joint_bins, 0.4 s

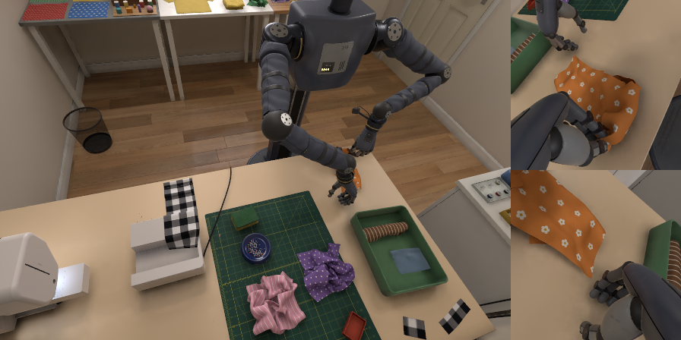R joints 77 19 -115 88 68 -42 5, 478 -26 772, 1 -32 -95, 27 91 -31, 34, tips 15 22 125, 21 71 125, 4 72 125, -12 72 122, -27 74 109. L joints 39 62 -89 133 26 -55 55, 282 156 796, -26 1 -97, -82 52 23, 0, tips 15 -38 125, 22 -52 126, 4 -52 126, -13 -47 122, -28 -49 109. Torso joints 730. Base. Camera 874 -573 1677, -54 23 -81, 28 96 8

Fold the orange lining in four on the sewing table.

127 134 133 133 125 130 143 57 128 131 128 128 125 128 128 125 128 128 125 128 128 125 128 128 128 128 128 128 128 128 0 128 128 128 128 128 128 128 128 128 128 128 128 128 128 128 128 128 128 128
